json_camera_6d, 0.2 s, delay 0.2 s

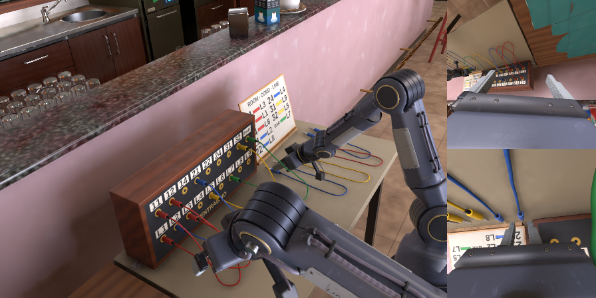R 196 57 1418, -52 32 79, -67 43 -61, 26. L 10 178 686, -21 42 88, -89 30 -35, 110. Base. Camera 832, -8 -85 -51
{"right": {"position": [0.196, 0.057, 1.418], "rotation": [0.536, 0.844, 0.009, -0.666, 0.430, -0.609], "gripper": 0.026}, "left": {"position": [0.010, 0.178, 0.686], "rotation": [0.410, 0.856, -0.314, -0.888, 0.297, -0.352], "gripper": 0.110}, "base": [0.000, 0.000, 0.000]}

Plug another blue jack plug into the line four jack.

{"right": {"position": [0.194, 0.073, 1.433], "rotation": [0.535, 0.845, 0.010, -0.667, 0.429, -0.609], "gripper": 0.026}, "left": {"position": [0.010, 0.178, 0.686], "rotation": [0.411, 0.856, -0.314, -0.888, 0.297, -0.352], "gripper": 0.110}, "base": [0.000, 0.000, 0.000]}
